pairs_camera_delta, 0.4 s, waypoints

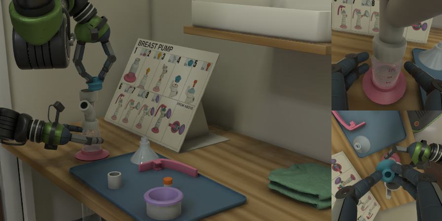R -183 -92 1434, 3 97 25, -96 11 -27, 15, tips 0 -16 145, 12 15 147, -12 17 147. L -211 74 1527, 71 11 70, 67 19 -72, 62, tips 0 40 145, 12 -39 146, -12 -39 146. Base. Camera 1334, -2 -96 -27

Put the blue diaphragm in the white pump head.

R: position x=-28 y=-9 z=+49 rotation rx=+0.8 ry=-8.2 rz=-1.6 grip=-14 thumb thumb_x=+0 thumb_y=+8 thumb_z=-2 index index_x=+0 index_y=-6 index_z=-3 middle middle_x=+0 middle_y=-6 middle_z=-2 | L: position x=+0 y=+1 z=-1 rotation rx=+0.0 ry=-12.5 rz=-3.6 grip=-2 thumb thumb_x=+0 thumb_y=-2 thumb_z=+0 index index_x=+0 index_y=+2 index_z=+0 middle middle_x=+0 middle_y=+2 middle_z=+0 | base forward=+0 left=+0 turn_left=+0.0
